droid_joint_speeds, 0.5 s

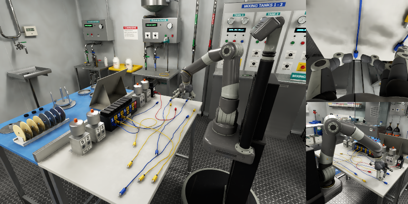R joints 88 9 57 122 -47 52 -26, 416 -325 42, 5 -34 -94, 100 5 4, 20, tips 0 -23 158, 30 118 162, 0 20 160, -30 125 157. Torso joints 599. Base. Camera 48 1048 668, 41 -81 -42, -90 -45 -2

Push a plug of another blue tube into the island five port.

[-0.08, 0.14, -0.10, 0.06, -0.17, -0.16, 0.10, 0.89, 0.000, 0.000, 0.001, 0.000, 0.002, -0.002, 0.000, -0.001, 0.003, 0.000, 0.000, -0.002, 0.000, 0.000, 0.000, 0.000]
